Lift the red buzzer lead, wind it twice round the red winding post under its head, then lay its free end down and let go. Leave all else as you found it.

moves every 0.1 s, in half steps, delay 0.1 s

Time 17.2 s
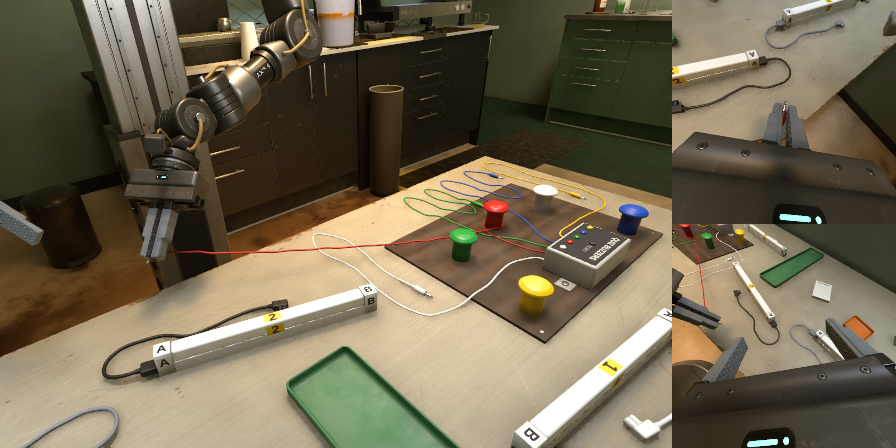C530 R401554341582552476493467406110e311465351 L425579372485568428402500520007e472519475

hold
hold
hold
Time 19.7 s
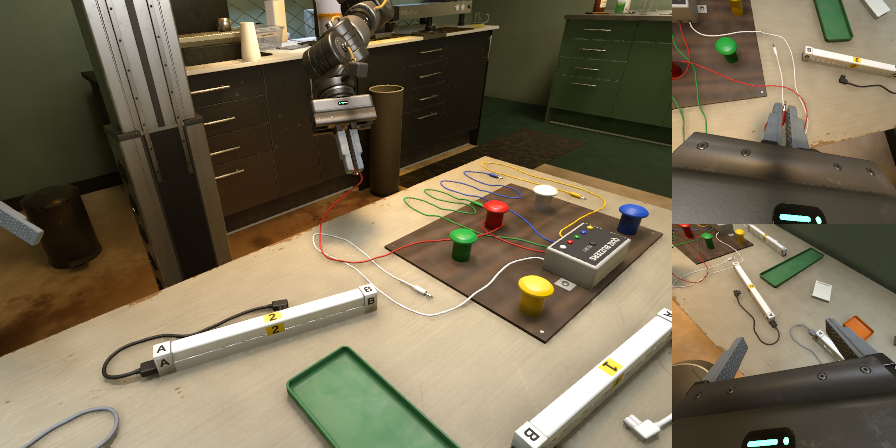C530 R401554341582552476493467406110e311465351 L504566416520576438405499468007e514508522

L602514558504462502500e508484538
L606516557504466502500e514480534
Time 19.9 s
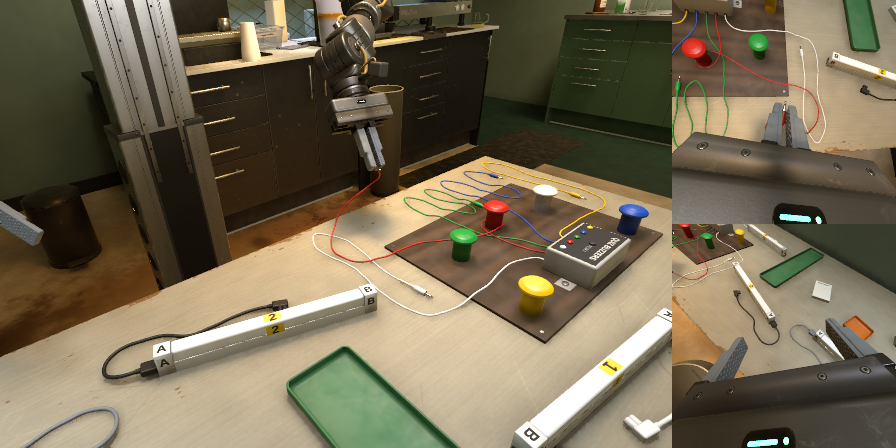C530 R401554341582552476493467406110e311465351 L514568422528577442410499455007e514506526

L610516554504470502500
L610522548502474501500
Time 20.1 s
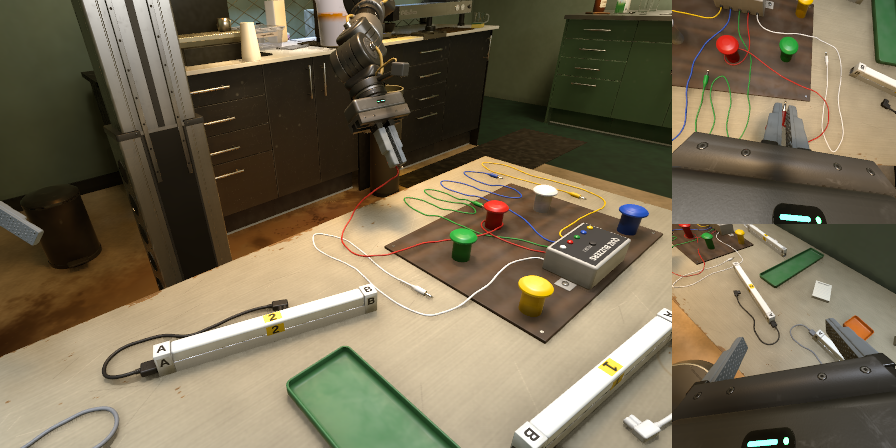C530 R401554342582552476493467406110e311465351 L524569427534578447416499445007e516504530

L610524544500478500500
L612530538501482498500
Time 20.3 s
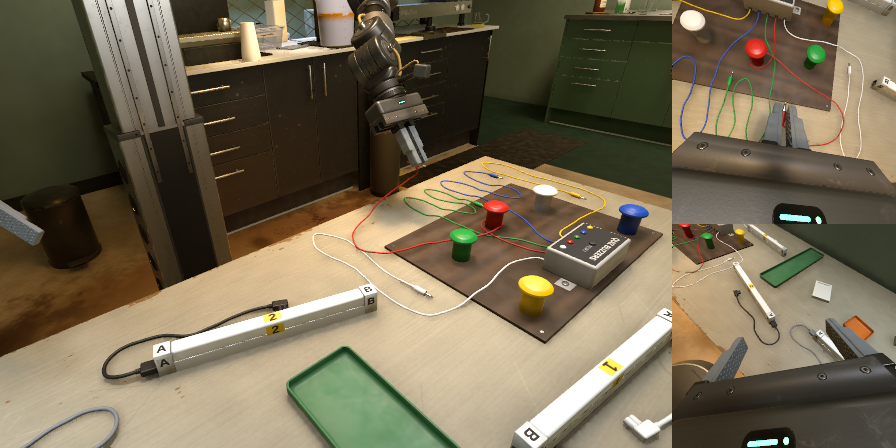C530 R401554342582552476493467406110e311465351 L535572432538578450421499438007e518502532

L611534529501488498500
L611538514499492497500
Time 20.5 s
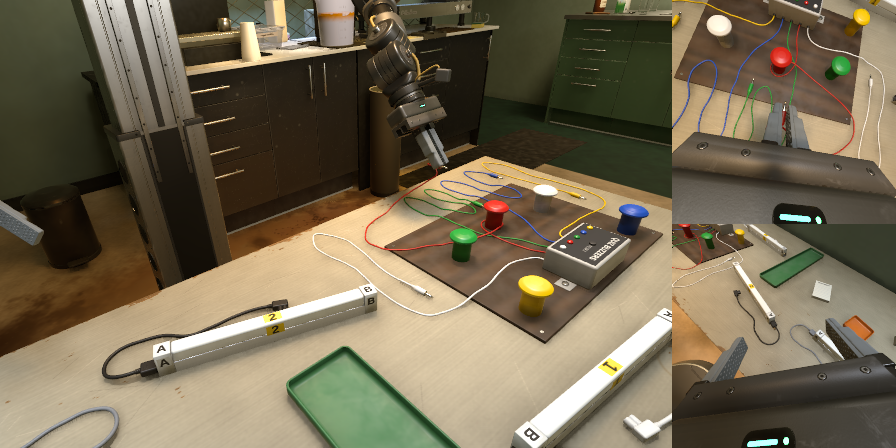C530 R401554342582552476493467406110e311465351 L547575436541578453425500434007e519500533

L610540501497494497500
L604544485497496497500
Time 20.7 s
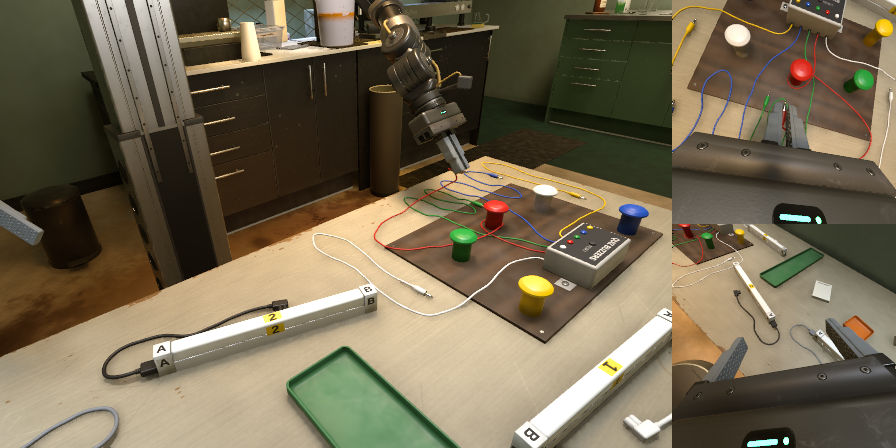C530 R401554342582552476493467406110e311465351 L558579437543577453427500432007e521500531

L596544468497498497500
L583538452497498497500
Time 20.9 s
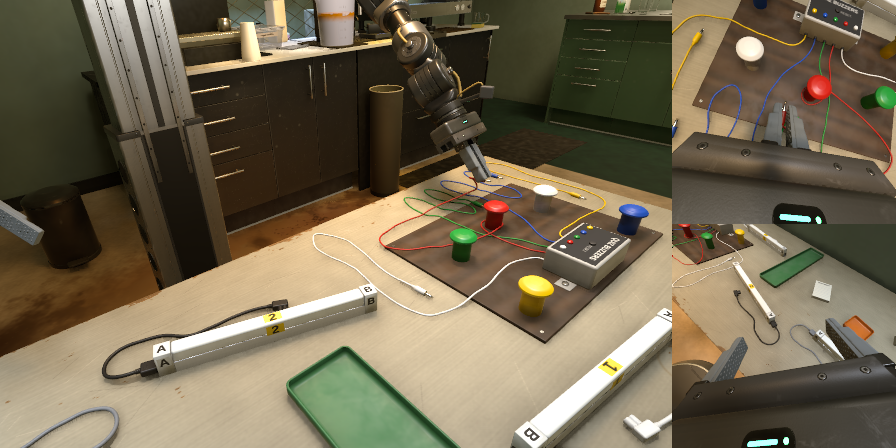C530 R401554342582552476493467406110e311465351 L569583435544576453427500431007e522500525

L570530441497500497500
L556520428497500497500
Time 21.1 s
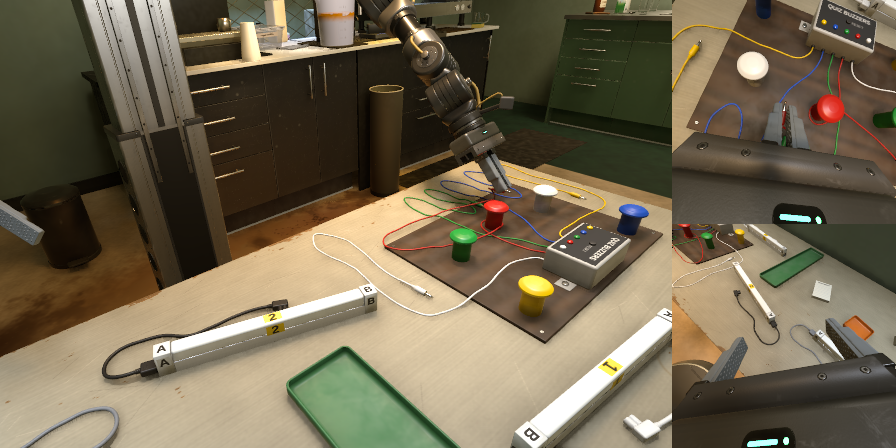C530 R401554342582552476493467406110e311465351 L577587430545575452428499431007e522502516

L544512416497500497500
L524506410
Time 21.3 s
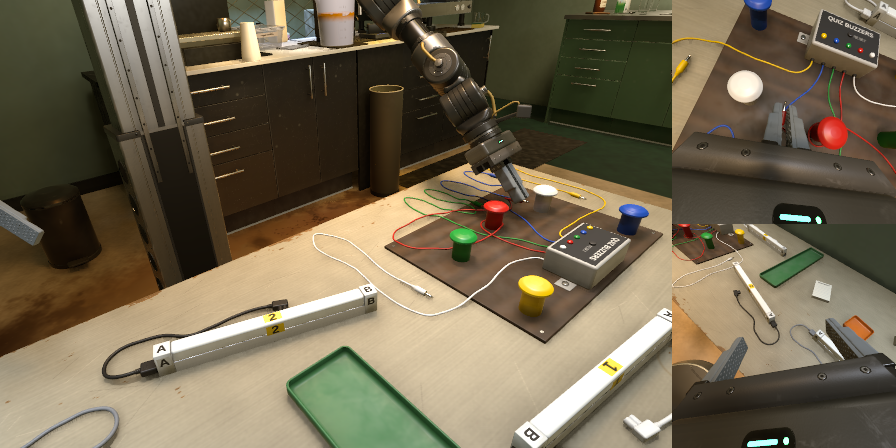C530 R401554341582552476493467406110e311465351 L583589423546574451428499431007e522502504

L508502408499500497500
L486500414499500497500
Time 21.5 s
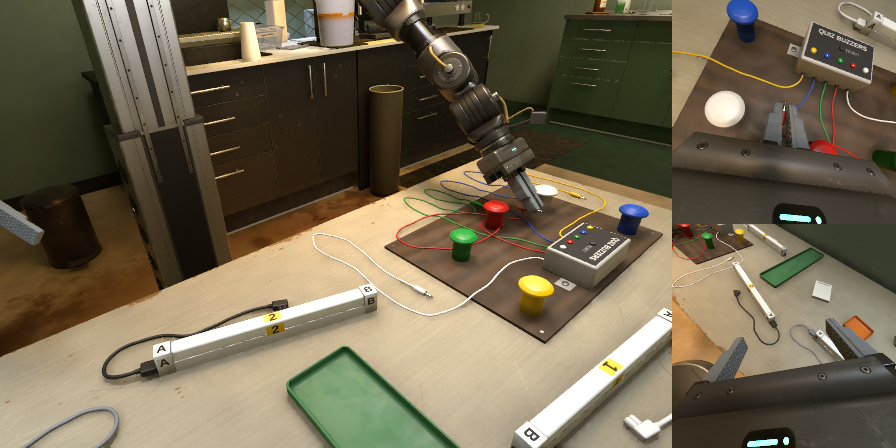C530 R401554341582552476493467406110e311465351 L585590414546573450428499431007e521501490

L470498422
L452500439
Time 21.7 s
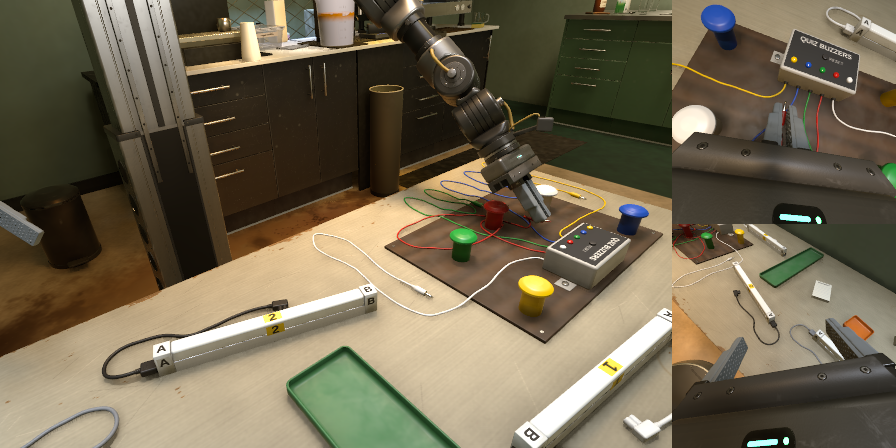C530 R401554341582552476493467406110e311465351 L583590406547573450428499431007e517499477

L440498451
L427502472502500501500
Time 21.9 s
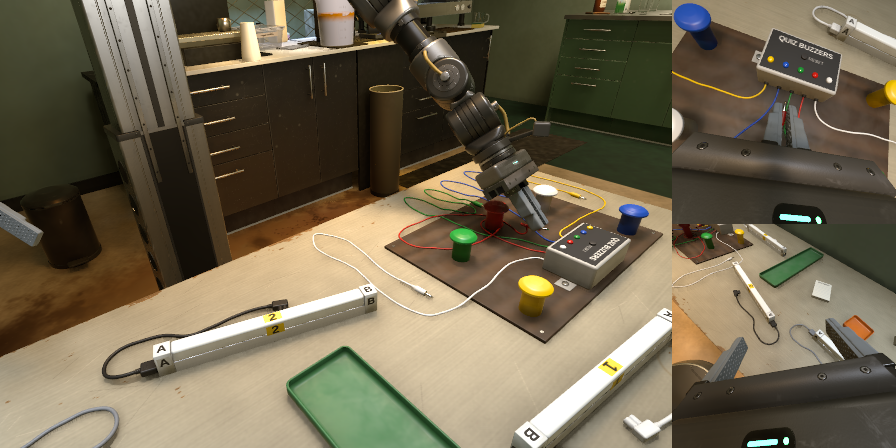C530 R401554341582552476493467406110e311465351 L578590399547573450428500431007e514498470

L420498488
L414500514501500503500e490542587
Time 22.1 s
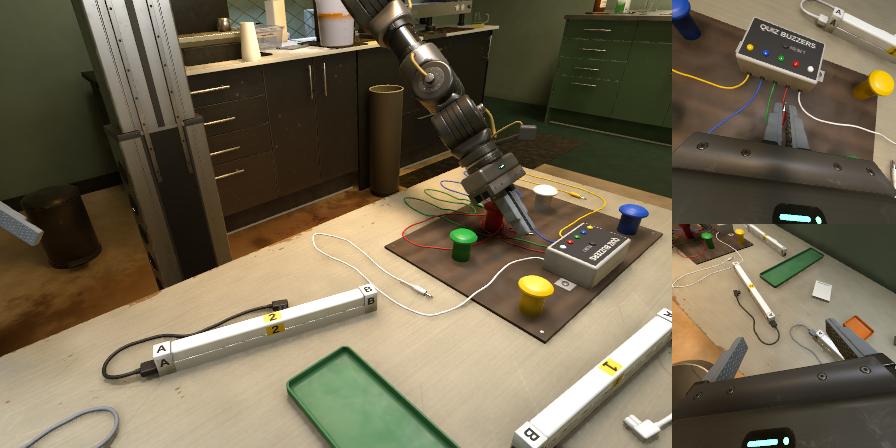C530 R401554341582552476493467406110e311465351 L571590397547573451428500431007e513501475

L409500531501500503500e487540594
L405500551503502503500e488536601
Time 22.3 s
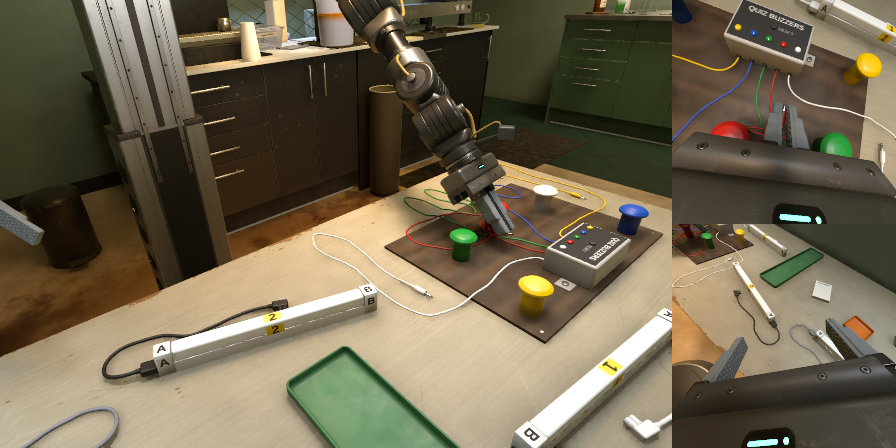C530 R401554341582552476493467406110e311465351 L562590399547574452428500431007e512505483

L402498559503504503500
L397496555503508503500
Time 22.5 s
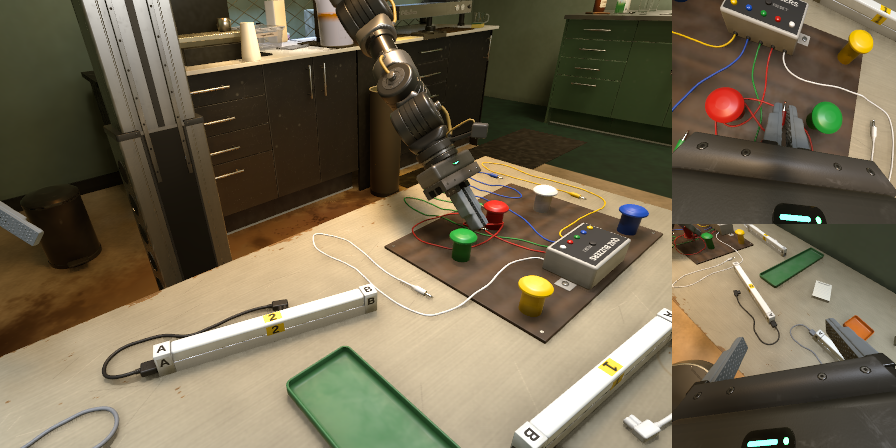C530 R401554341582552476493467406110e311465351 L552590404546575452428500431007e511509493

L390496541503512503500
L384496523501520503500
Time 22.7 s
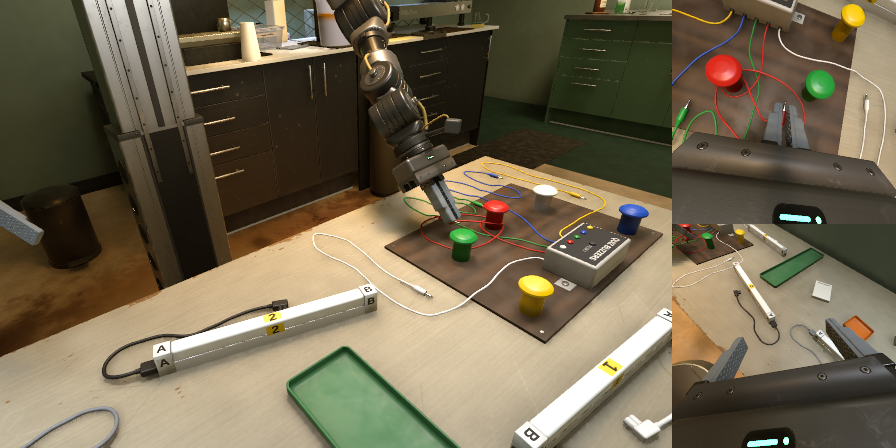C530 R401554342582552476493467406110e311465351 L542589409543576451426500433007e510511503

L382496507500528500500
L383496495500534500500
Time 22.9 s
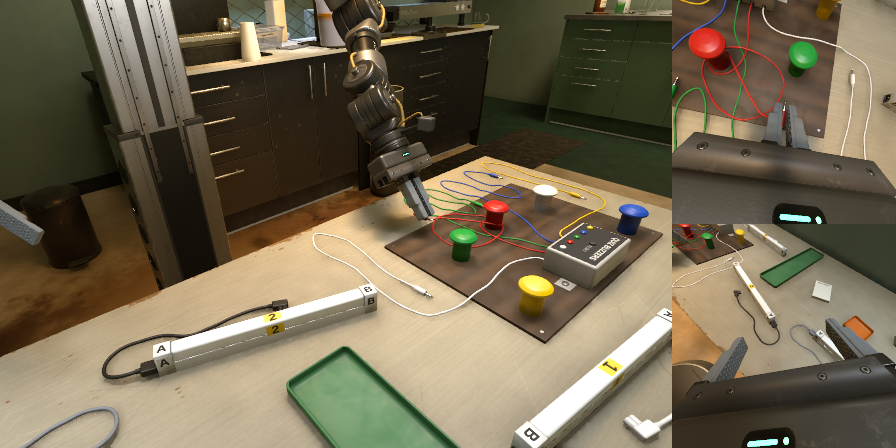C530 R401554342582552476493467406110e311465351 L530588411539576449421499439007e509512508

L391496487498538499500
L401498483498538499500
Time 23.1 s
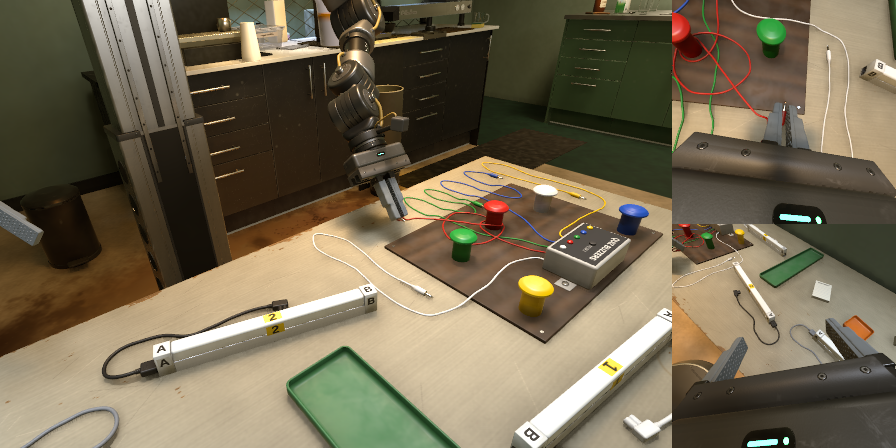C530 R401554341582552476493467406110e311465351 L518588410533576444414500449007e508513511

L404498480498540499500e491506496
L409498475497540501500
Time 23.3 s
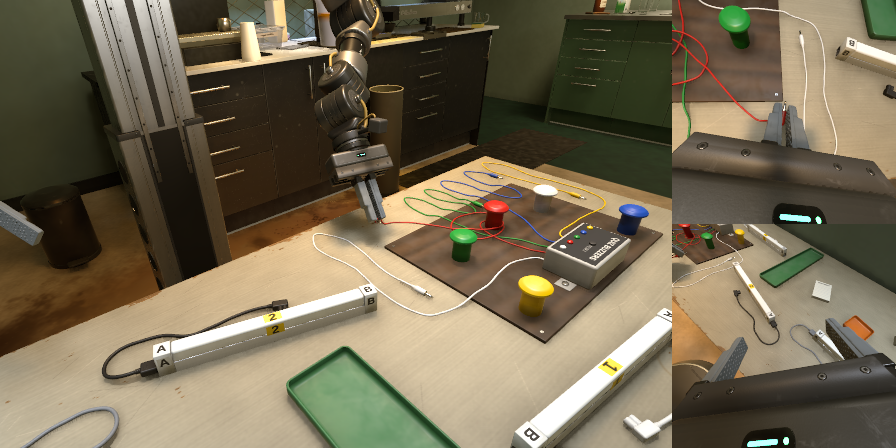C530 R401554342582552476493467406110e311465351 L508588408526576440408500461007e507513511

L408500472499540502500
L410500467500538500500
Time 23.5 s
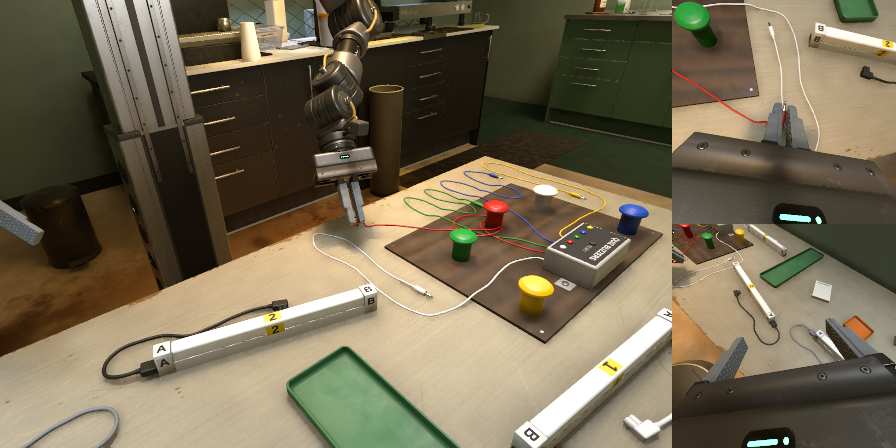C530 R401554342582552476493467406110e311465351 L499588406517575436403500475007e506514510

L407502463502538501500
L404504460502538501500
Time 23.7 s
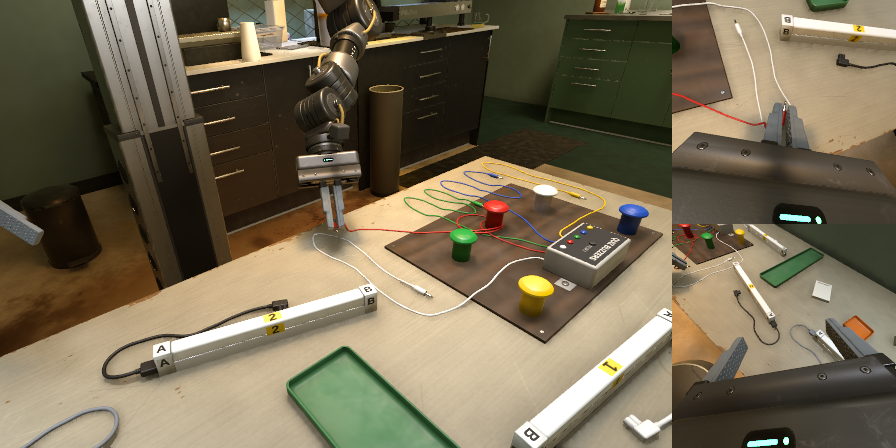C530 R401554342582552476493467406110e311465351 L490588402508575435401500488007e506514507

L397504455504538502500
L392508453504534500500
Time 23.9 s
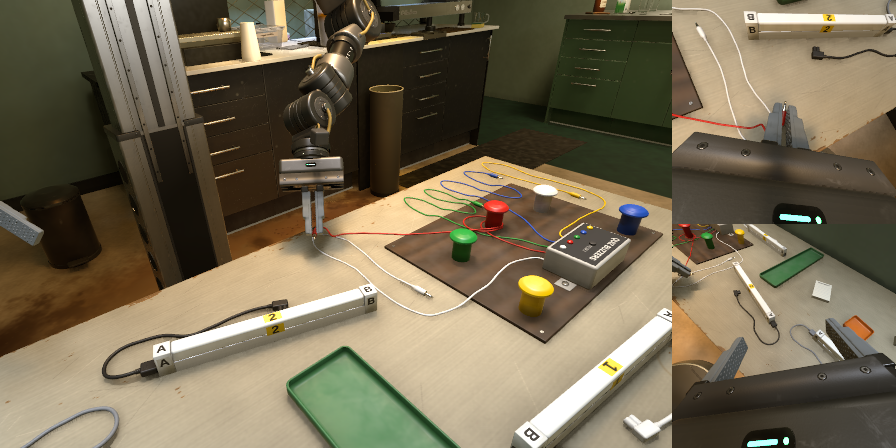C530 R401554341582552476493467406110e311465351 L480588398499576435400500501007e505514502

L394512452506528500500
L399518456504518500500
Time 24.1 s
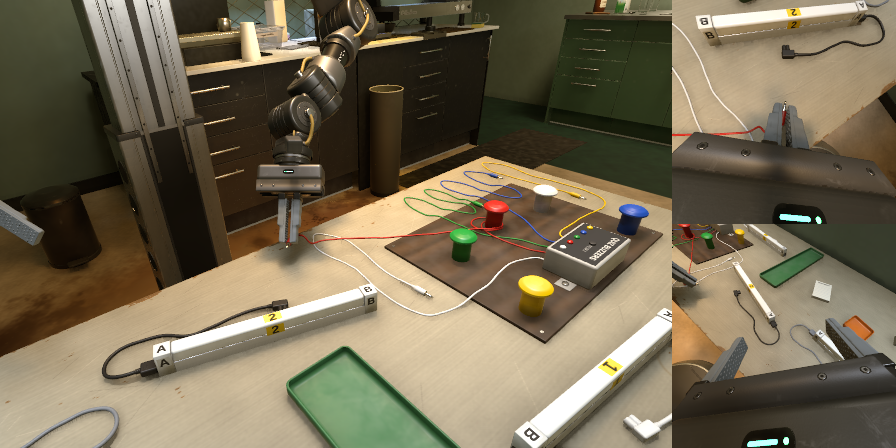C530 R401554341582552476493467406110e311465351 L469589393492577437401500513007e502515495

L412522461504512500500
L435524473
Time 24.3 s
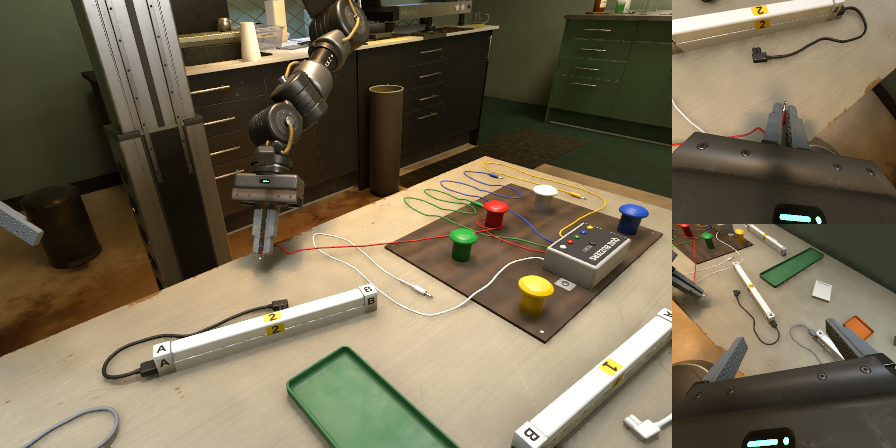C530 R401554341582552476493467406110e311465351 L459591389488578439402500518007e497516488

L458524482
L473524491
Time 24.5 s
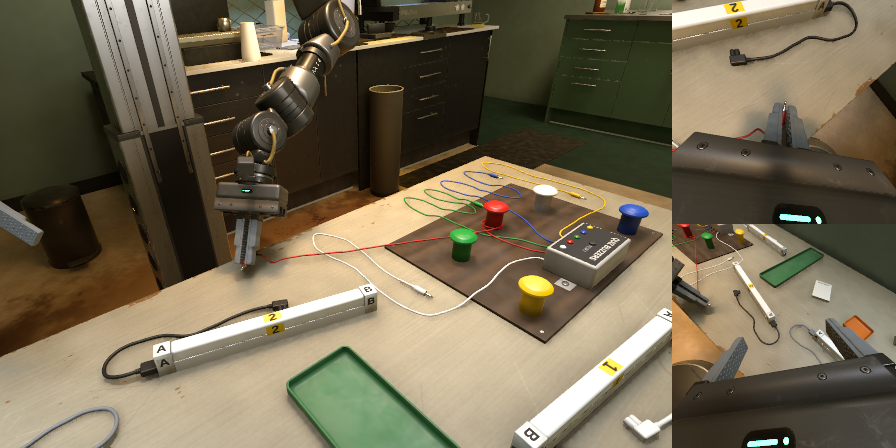C530 R401554341582552476493467406110e311465351 L453594386488579440402500520007e491517483

L481520494
L488510497500502500500
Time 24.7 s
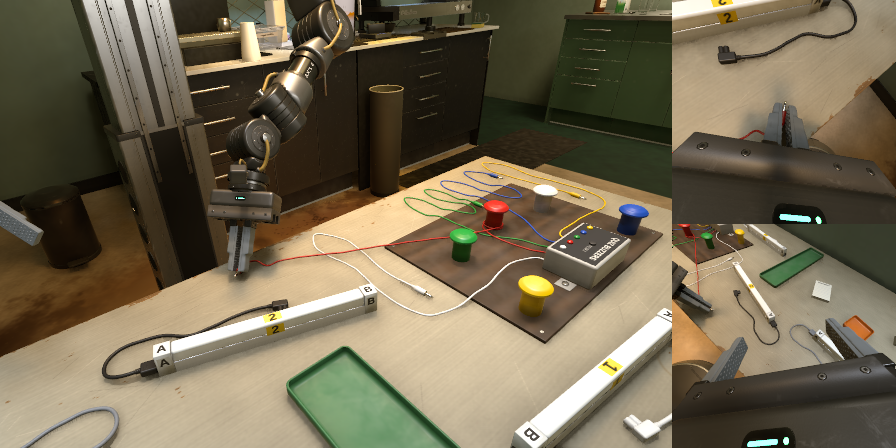C530 R401554341582552476493467406110e311465351 L451596385488579440402500520007e488517481

hold
hold
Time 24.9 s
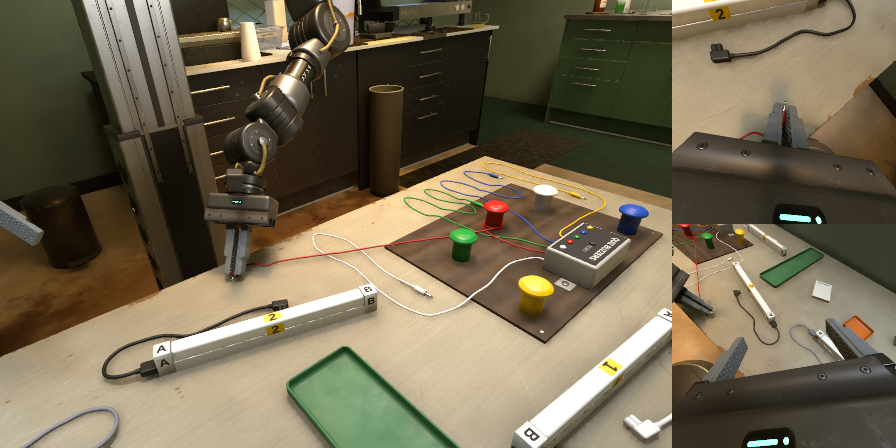C530 R401554341582552476493467406110e311465351 L449597385487579440402500521007e486517480

L500500500
hold
L500500500500500500515
hold
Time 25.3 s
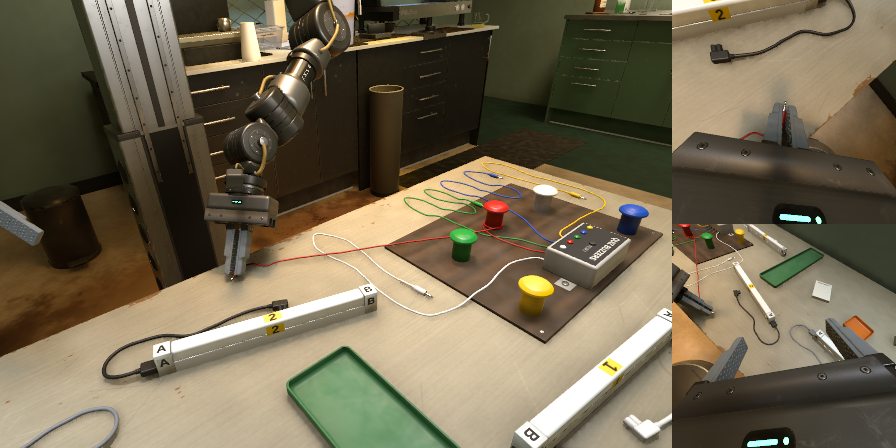C530 R401554341582552476493467406110e311465351 L449597385487579440402500521007e487517480

hold
hold
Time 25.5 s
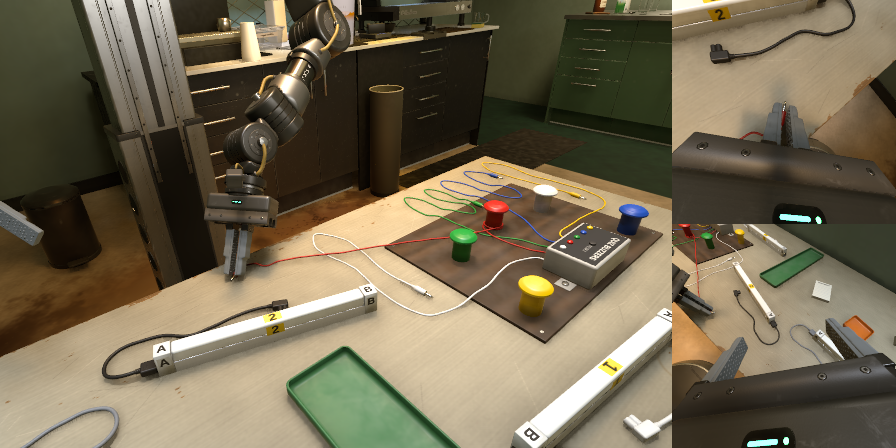C530 R401554341582552476493467406110e311465351 L449597385487579440402500521016e487517480

hold
hold
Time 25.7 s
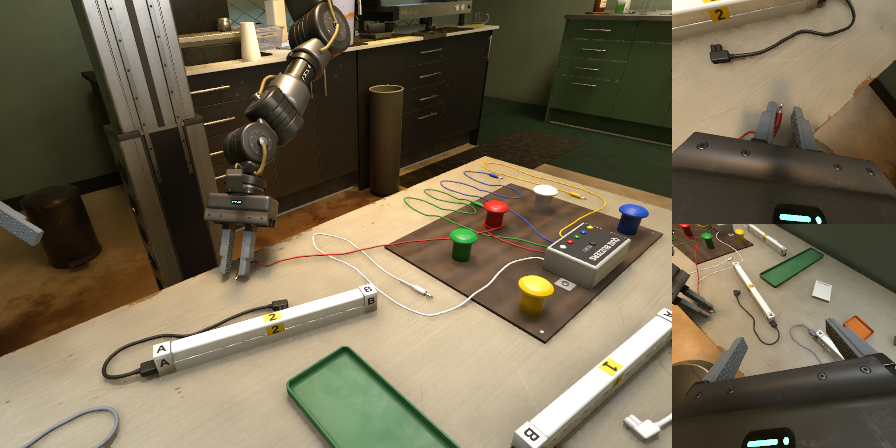C530 R401554341582552476493467406110e311465351 L449597385487579440402500521022e487517480

L501488503e500502511
L500470504500498500500e510502517
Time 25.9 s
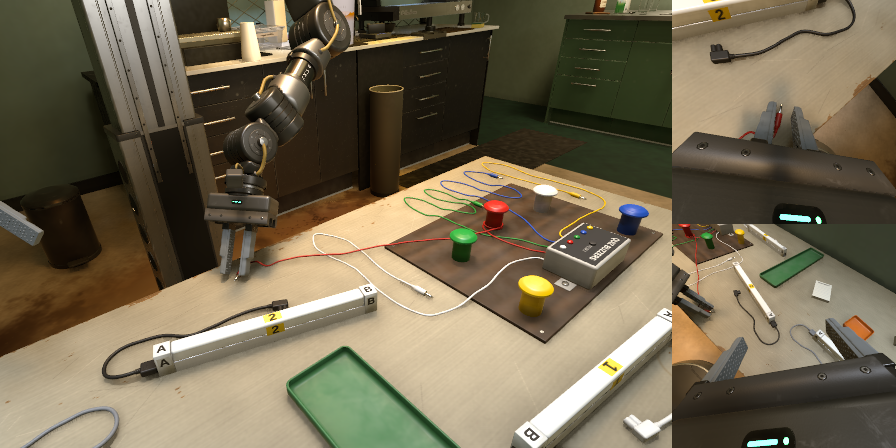C530 R401554341582552476493467406110e311465351 L449597385487579440402500521022e487517480

L501444509497496501500e523502529
L504418512493490501500
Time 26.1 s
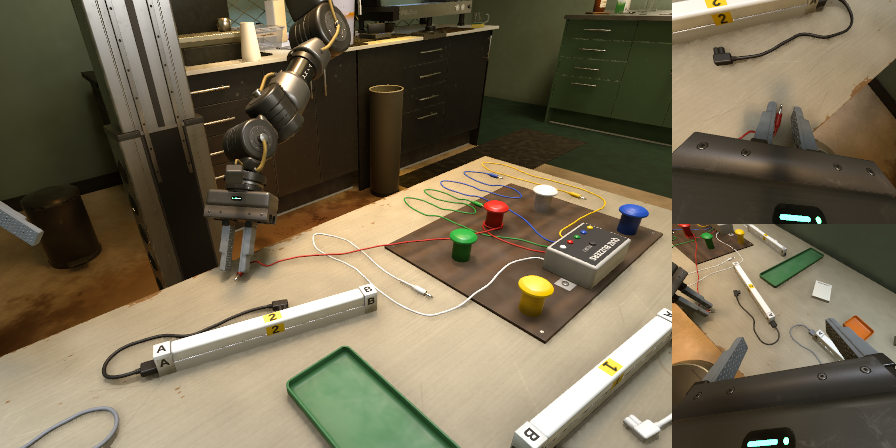C530 R401554341582552476493467406110e311465351 L449595385487579440402500520022e487518481

L504404517488486502540
L504402521488484502540
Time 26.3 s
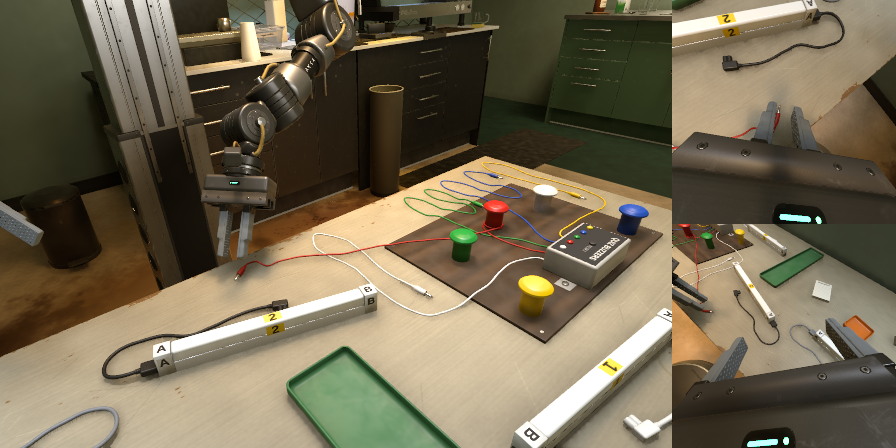C530 R401554341582552476493467406110e311465351 L450587386489577438402500517022e490518485

L502414522488486502540
L501432518491488501540
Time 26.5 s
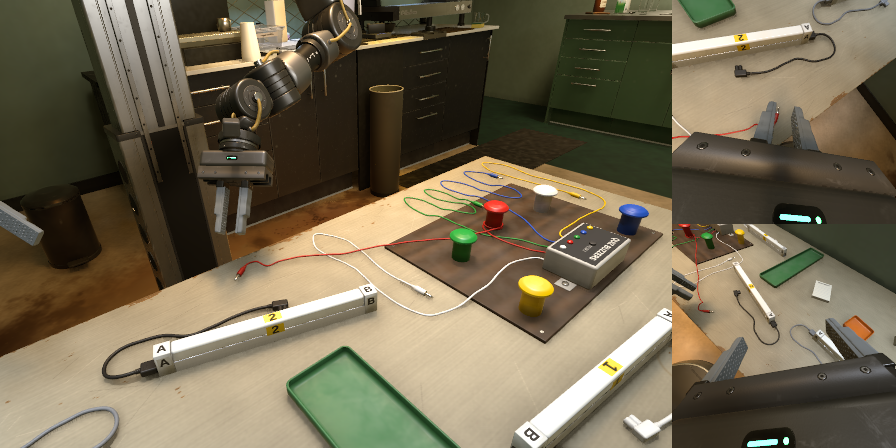C530 R401554341582552476493467406110e311465351 L450577388492575434401500512029e494518490

L502458512496492500540
L500482504497496501540
